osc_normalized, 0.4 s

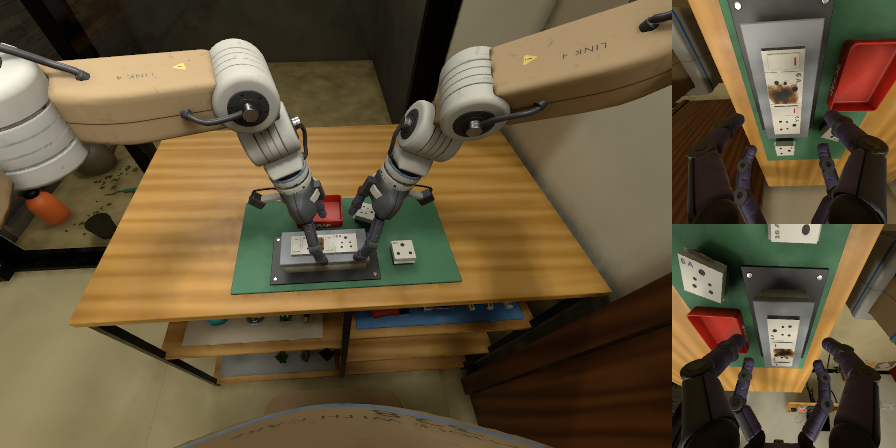R 418 -60 944, 0 37 -93, -100 0 0, 91, tips 0 -54 146, 0 54 147. L 416 6 940, 0 -26 -97, 100 0 0, 95, tips 0 56 146, 0 -56 147. Base. Camera 96 -4 1389, 61 -3 -79, -5 -100 0

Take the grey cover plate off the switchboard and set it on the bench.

[0.004, 0.041, -0.057, 0.000, 0.000, 0.000, -0.45, 0.000, 0.000, 0.000, 0.000, 0.000, 0.000, -0.001, 0.002, -0.029, 0.000, 0.000, 0.000, -0.51, 0.000, 0.000, 0.000, 0.000, 0.000, 0.000, 0.000, 0.000, 0.000]
